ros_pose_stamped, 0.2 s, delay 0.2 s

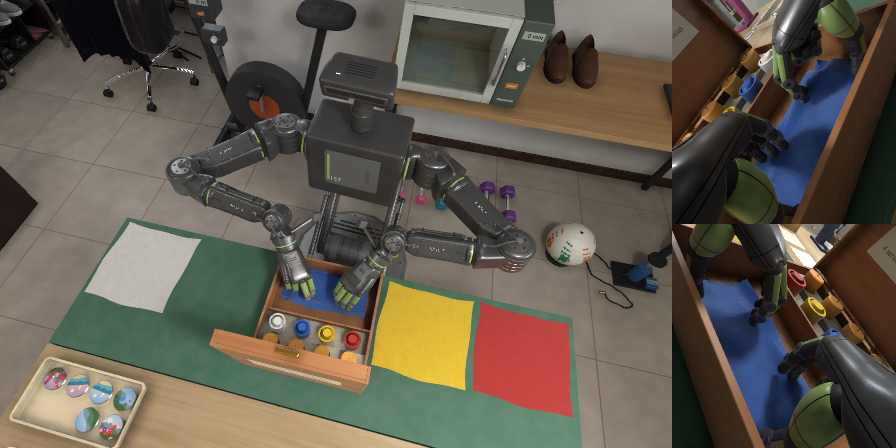R 408 -47 787, 9 8 -99, 74 66 12, 62, tips 15 9 124, 23 85 126, 7 85 125, -10 40 66, -22 39 59. L 391 86 787, 10 -7 -99, -82 56 -13, 61, tips 14 -9 124, 21 -85 126, 4 -85 125, -13 -86 122, -28 -88 109. Base. Camera 844 170 1864, -52 -15 -84, -29 96 1
right_pose: {position: {x: 0.4080, y: -0.0469, z: 0.7867}, orientation: {x: 0.408, y: 0.911, z: 0.054, w: 0.026}}
right_gripper: {position: 0.0615}
right_thumb: {thumb_x: 0.0153, thumb_y: 0.0086, thumb_z: 0.1241}
right_index: {index_x: 0.0232, index_y: 0.0852, index_z: 0.1257}
right_middle: {middle_x: 0.0066, middle_y: 0.0851, middle_z: 0.1255}
right_ring: {ring_x: -0.0097, ring_y: 0.0399, ring_z: 0.0657}
right_little: {little_x: -0.0217, little_y: 0.0393, little_z: 0.0592}
left_pose: {position: {x: 0.3907, y: 0.0857, z: 0.7871}, orientation: {x: -0.465, y: 0.883, z: -0.055, w: 0.030}}
left_gripper: {position: 0.0612}
left_thumb: {thumb_x: 0.0144, thumb_y: -0.0090, thumb_z: 0.1244}
left_index: {index_x: 0.0209, index_y: -0.0850, index_z: 0.1255}
left_middle: {middle_x: 0.0039, middle_y: -0.0853, middle_z: 0.1252}
left_ring: {ring_x: -0.0125, ring_y: -0.0857, ring_z: 0.1220}
left_little: {little_x: -0.0277, little_y: -0.0879, little_z: 0.1090}
base: {forward: 0.0000, left: 0.0000, turn_left: 0.000}

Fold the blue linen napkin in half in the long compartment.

right_pose: {position: {x: 0.4044, y: -0.0458, z: 0.7859}, orientation: {x: 0.409, y: 0.911, z: 0.055, w: 0.026}}
right_gripper: {position: 0.0806}
right_thumb: {thumb_x: 0.0169, thumb_y: -0.0040, thumb_z: 0.1242}
right_index: {index_x: 0.0232, index_y: 0.0922, index_z: 0.1257}
right_middle: {middle_x: 0.0066, middle_y: 0.0921, middle_z: 0.1255}
right_ring: {ring_x: -0.0097, ring_y: 0.0399, ring_z: 0.0658}
right_little: {little_x: -0.0213, little_y: 0.0395, little_z: 0.0585}
left_pose: {position: {x: 0.3883, y: 0.0838, z: 0.7872}, orientation: {x: -0.465, y: 0.883, z: -0.056, w: 0.030}}
left_gripper: {position: 0.0807}
left_thumb: {thumb_x: 0.0165, thumb_y: 0.0042, thumb_z: 0.1233}
left_index: {index_x: 0.0209, index_y: -0.0920, index_z: 0.1255}
left_middle: {middle_x: 0.0039, middle_y: -0.0923, middle_z: 0.1252}
left_ring: {ring_x: -0.0126, ring_y: -0.0927, ring_z: 0.1220}
left_little: {little_x: -0.0267, little_y: -0.0914, little_z: 0.1080}
base: {forward: 0.0000, left: 0.0001, turn_left: 0.000}
